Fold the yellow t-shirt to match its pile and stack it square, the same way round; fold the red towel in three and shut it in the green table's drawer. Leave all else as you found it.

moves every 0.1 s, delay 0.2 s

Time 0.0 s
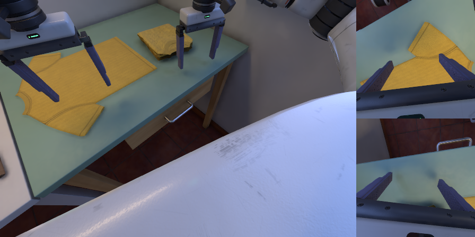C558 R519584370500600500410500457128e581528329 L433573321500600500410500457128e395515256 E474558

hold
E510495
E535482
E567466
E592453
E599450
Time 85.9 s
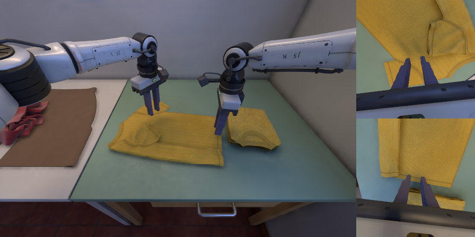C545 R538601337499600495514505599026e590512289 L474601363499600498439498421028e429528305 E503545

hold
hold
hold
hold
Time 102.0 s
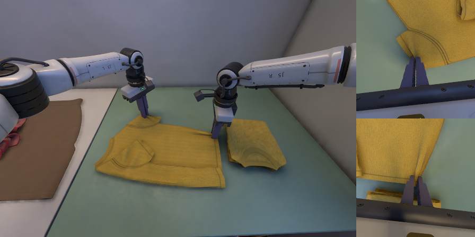C545 R538614339500600500512500599005e588518292 L462614369500600500438500421004e425536305 E503545

hold
R501503499 L500504500500500500497
L499505499
R500504499499500500497
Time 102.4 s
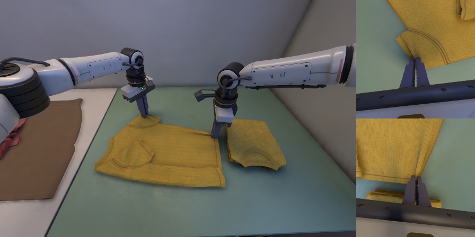C545 R538614339500600500512500599006e589518292 L462614369500600500438500421005e425536305 E503545

L499504499499500500508
hold
hold
R500503499500499500505
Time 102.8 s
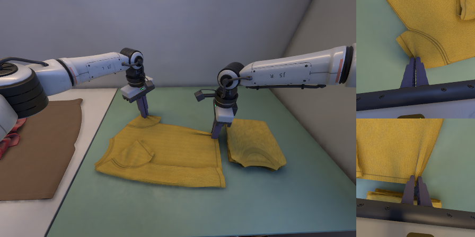C545 R538614339500600500512500599008e589518292 L462614369500600500438500421003e424536305 E503545

L500505500
R500501501500501500500 L500501501500500500500
hold
R500501500
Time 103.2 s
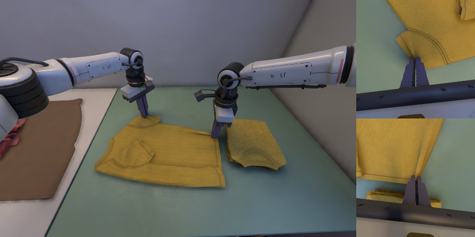C545 R538614339500600500511500599005e589518292 L462614369500600500438500421004e424536305 E503545

hold
hold
R500501500499500500490 L500501500
hold
hold
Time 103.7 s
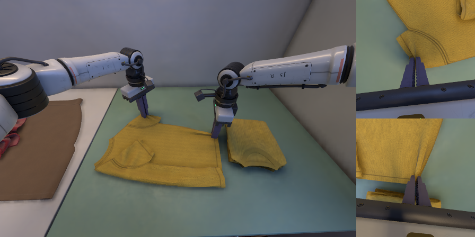C545 R538614339500600500512500599005e589518292 L462614369500600500438500421004e424536305 E503545

hold
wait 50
R500500500502500500500 L500497498501498500500
R500499499503499500500 L500492496501496500500
R500498499503499500500 L499489496502495499500
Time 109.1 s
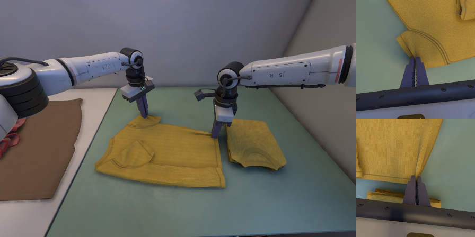C545 R538614339500600500512500599003e589518292 L462614369500600500438500421004e423535304 E503545

R500497500503500500500 L499489495502495499500
R500497500503500499500 L499489494502495499500
R500497499504500499500 L500489492502494499500
R499497499504500500500 L499488491502494499500
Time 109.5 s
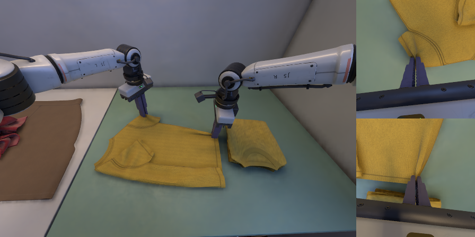C545 R538613338500600504511496599003e590516291 L461610367501600503444503417004e419533303 E503545

R500496499504500500500 L499488491502494500500
R500497499504500500500 L499488490502494500500
R500497499504500499500 L499488489503493499500
R500497498504500499500 L499488488503493499500
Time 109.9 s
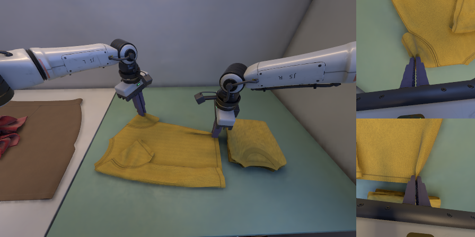C545 R538612338501600510511490599003e591514289 L461605363501600507452506413004e413529301 E503545

R499497498505500500500 L498488488503493499500
R499497498505500500500 L499488487503492499500
R500496497505500499500 L499487487502492499500
R500496497505500499500 L498488486502492499500
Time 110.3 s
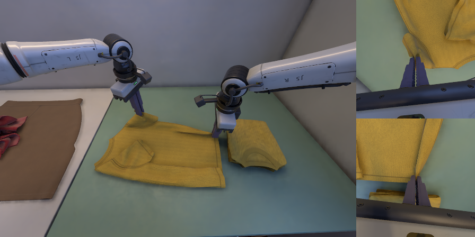C545 R537610337502598518511482598003e592510287 L460599357502599513463512408004e404524296 E503545

R500497498505500500500e505498497 L498488485503492499500
R499497498505500500500e506502498 L498488484503492500500
R499497497505500499500e505502498 L499489484503492500500
R500497497505500499500 L499490483503492499500
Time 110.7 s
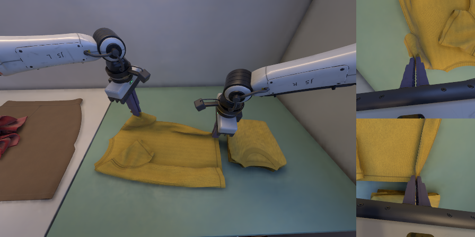C545 R537609336502597525511475596003e594509286 L460593351501598517475517405004e399521293 E503545

R500496497505500500500 L498491482503492499500
R499497497505500499500 L498494482503492499500
R499498496505500499500 L498498482503491499500
R500498496505500499500 L498503481503491499500
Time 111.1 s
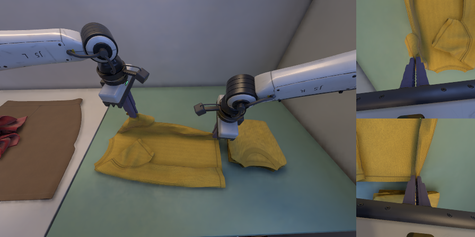C545 R537607335503595532511468594003e596509285 L459589344500598522486522403004e395519290 E503545

R500498496505500499500 L498506481503492499500e493497493
R500499496505500499500 L498507482503492499500
R499499496505499500500 L498508483503492499500
R499499496505499500500 L499509483503492500500
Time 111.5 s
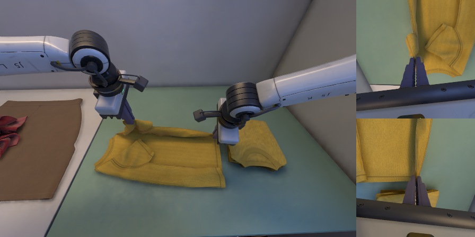C545 R537606333505592540510460591003e595507284 L458590335498596528501528404004e391518285 E503545

R500500496505500499500 L499510484502492500500
R500501497505500499500 L499511485502493499500
R499501496505500500500 L498511485503493499500
R499501496505500500500 L498510486503493499500
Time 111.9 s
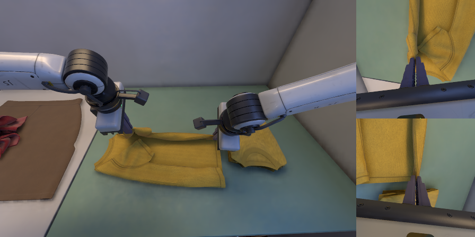C545 R537606331505589546509454588003e595506284 L458593328495595531511532406004e390519285 E503545

R500502497504500499500e500506503 L499510487503493499500
R500503497504500499500e502510504 L499511488502493500500
R500502498504500500500e503510503 L499511489502494500500
R499502498504500500500e501508503 L499510490503494499500
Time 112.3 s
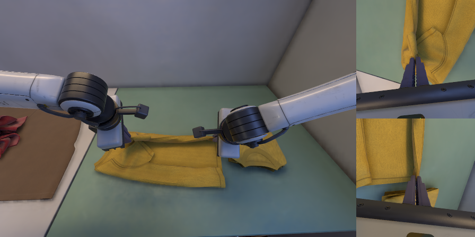C545 R536606330505585552509447585003e595508285 L457598322493593535522536409004e389521285 E503545

R499502498504500500500 L499510491502494499500
R499502499504500499500 L499511492502495500500
R500502499503500499500 L499510493502495500500
R500503499503500500500 L500510494502495499500
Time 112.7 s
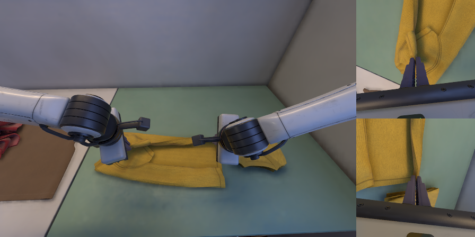C545 R536608329506581558508442581003e595512287 L456604317490592538532539414004e391524287 E503545

R500503500503500500500 L500509496502496499500
L500506498501498500500
hold
hold
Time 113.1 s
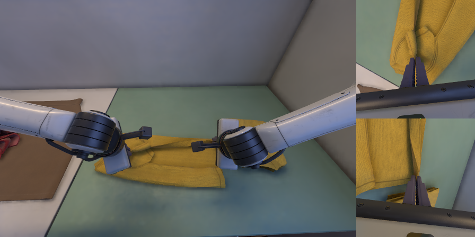C545 R536609329506579561508438578003e594514288 L456608314488591540538542417004e392526289 E503545

hold
R500500497499500500500 L500499499499499499500
R500501495498500500500 L500499498497499499500
R500500495498500500500 L501500498496500499500
R500500496498500500510 L501501498497500499508
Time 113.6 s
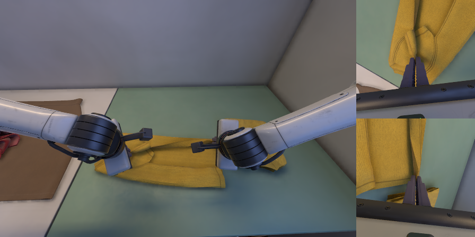C545 R536609328506579560508439579003e594514288 L456608314488591539539540417004e392526288 E503545

R500501496496500500509 L501500498497500499500
R499500497494500501521 L501499498496500499521
R499500498493500501500 L501499498495500499500
R500500497493500501500 L502500497496500499520
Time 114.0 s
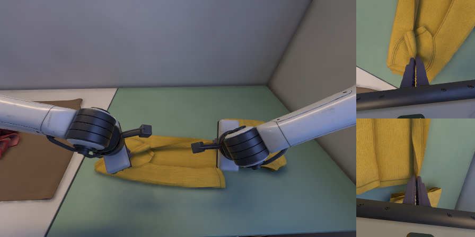C545 R536609326506582556508443582013e595513287 L457608313490593534539535415004e391526288 E503545

R500501496493500501500 L502500496496500498500
R499501495493500500514 L502500495495500498500
R499501494494500500500e498495499 L503501494496500499500
R499502492494500501500 L504501492496500499500
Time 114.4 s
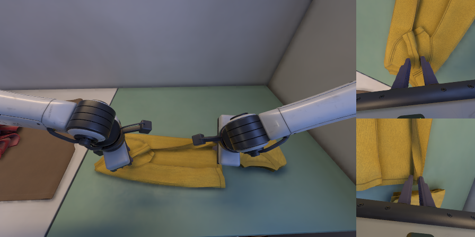C545 R536609324505588547509453588026e597511286 L457608312492596527540528413028e390526287 E503545

R500502490493500501500 L505500490495500498500
R499501489492500501500 L506500488495500498503e503498501
R499500488492500501500 L507501486495500499500e504496503
R499501487492500501500 L507501484494500499500
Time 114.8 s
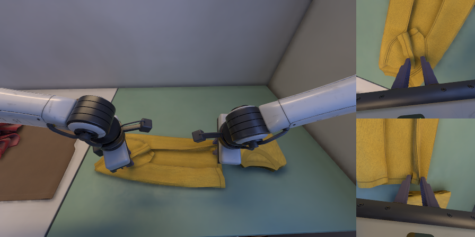C545 R535610321504592539509461592026e597510285 L459608309494597522540522411028e390526287 E503545

R499501486492500501500 L508501484494500498500
R498501486492500501500 L507501485495500498500
R498500488492500500500 L506501487495500498500
R499500490492500500500 L505500490494500498500
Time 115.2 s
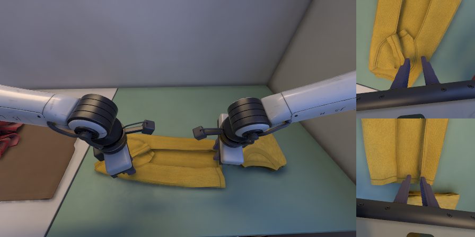C545 R535610315503596527510473596026e598510284 L462608302496599513541514410031e392525288 E503545

R498498492493500501500 L502498493495502499500
R497495493494500501504 L500496495497503499500
R496491494494500501500 L500492496498504499500
R496487495494500500506e499492498 L500488496498504500503
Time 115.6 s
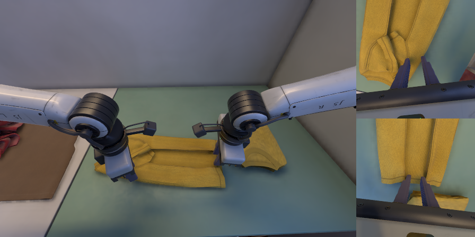C545 R534610311502599516510484598026e599511284 L464608297498600506540506408031e392526288 E503545

R496483496495500500500 L499485497498504500500
R495480496495500501500 L498483498498504499500
R496478496494500501500 L498481499498504499500
R496479498495500500500 L499481499498503500500
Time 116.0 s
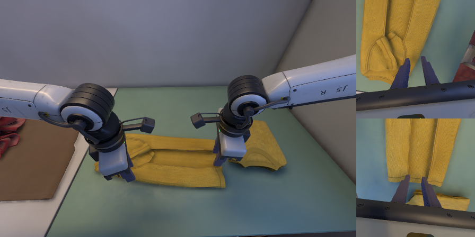C545 R532603308501600506510494599032e598508283 L464602295499600502533502406034e390523286 E503545

R497487499497500500500 L499488500498502500500
L499497500499501500500
hold
hold
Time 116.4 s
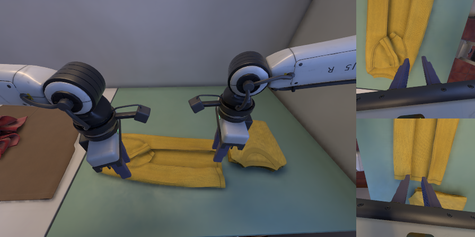C545 R531596307500600500510500599032e598506283 L463596295500600500530500404034e389521285 E503545

hold
hold
R500501501
hold
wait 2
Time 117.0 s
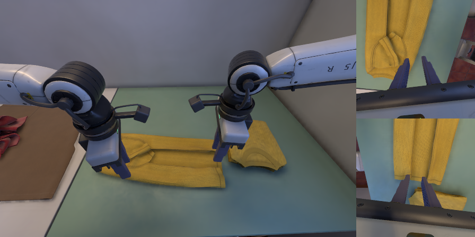C545 R531596307500600500510500599032e598506283 L463596295500600500529500404034e389521285 E503545

R501500503500504500500 L501500500501498500500
R502500507500507500500 L503500499501495500500
R502500508499509500500 L505500499501494500500
R502500508499510500500 L505500499501494499500
R502500509500510500500 L506500499501494499500
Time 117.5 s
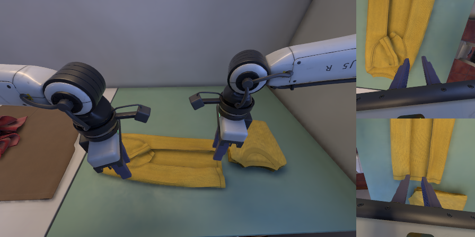C545 R531596309500600500517500599032e598507283 L464596295500600501534501406034e390521286 E503545

R502501509500511500503 L507500498501493500500
R502501509500512500500 L509500498502493500500e508492505
R502500509500512499500 L510500499502493499500e509493505
R502500509500512499500 L511500499502492499500
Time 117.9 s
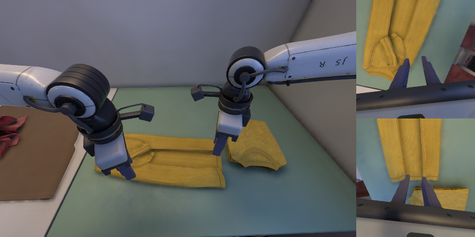C545 R532596313500600499531501595032e598507283 L466596294500600502542502409034e392520287 E503545

R501500509500513500500 L513500499501492499503
R502501509500514500500 L515500499501491500500
R502501509500515500500e496497500 L516500499502491500500
R502500509500515500503 L516500499502491499500
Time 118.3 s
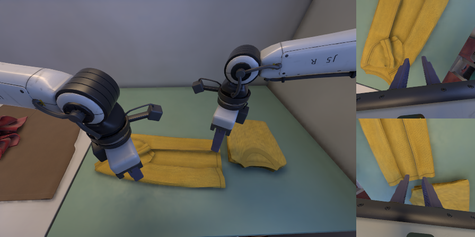C545 R533597317500600499552501586035e596507284 L472596294501600505554504416034e398518291 E503545

R502500508500515500500 L517500499502490499500
R502501507500515500500 L521500500502489499500
R502502507499516500500 L524500500502489498500
R502502506499516500500 L528501500502488498500
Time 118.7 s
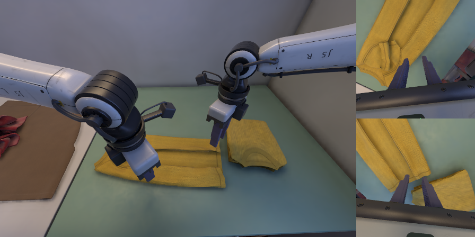C545 R534596321500600498568501573035e595506284 L479596293501600508565506424037e405516295 E503545

R501503506500515499500 L533502500503487498500
R502504506500516499500 L538503500503487497500e540494510
R502504506500516500500 L540503500502487497500
R501504506500516500500 L540503500502487497500
